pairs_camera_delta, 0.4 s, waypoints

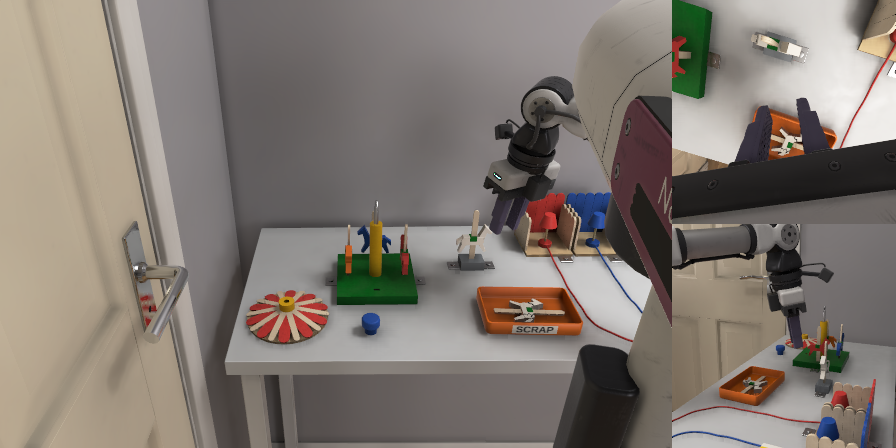R 289 -1 942, -11 79 60, 88 -21 43, 28. Camera 1383, -2 -88 -48

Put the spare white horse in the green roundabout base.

position x=-21 y=-29 z=+23 rotation rx=+1.0 ry=+15.9 rz=+6.5
